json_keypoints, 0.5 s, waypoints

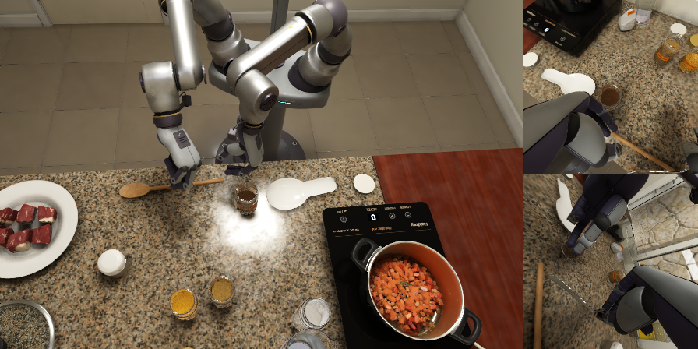R 676 -128 143, 41 -26 -87, 50 86 -2, 0, tips 16 45 136, 23 59 138, 6 60 137, -11 28 71. L 590 -25 121, 12 -67 -73, -20 -73 65, 20, tips 16 -33 137, 24 -70 138, 6 -70 138, -11 -31 88. Camera 1029 120 945, -47 -5 -88, -21 98 6
{"right": {"points": [626.3, -97.3, 248.2, 670.8, -137.1, 143.6, 680.9, -119.8, 143.2], "thumb": [16.1, 44.7, 136.1], "index": [23.1, 58.7, 137.7], "middle": [5.5, 60.0, 137.4], "ring": [-11.0, 28.0, 70.6]}, "left": {"points": [575.6, 55.5, 208.5, 585.9, -40.2, 134.1, 594.0, -10.6, 108.1], "thumb": [16.0, -33.0, 136.9], "index": [24.1, -69.7, 137.8], "middle": [5.5, -69.8, 138.0], "ring": [-10.9, -30.7, 87.9]}}

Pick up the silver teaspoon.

{"right": {"points": [626.4, -97.3, 248.1, 670.8, -137.4, 143.5, 681.2, -119.5, 143.1], "thumb": [17.8, 56.9, 131.5], "index": [22.3, 50.3, 134.5], "middle": [5.5, 55.5, 135.1], "ring": [-10.9, 28.4, 70.9]}, "left": {"points": [553.1, -6.0, 228.8, 572.3, -92.5, 145.4, 589.4, -61.0, 126.5], "thumb": [16.0, -32.8, 136.8], "index": [24.0, -69.7, 138.0], "middle": [5.5, -70.0, 138.1], "ring": [-10.9, -30.5, 88.2]}}
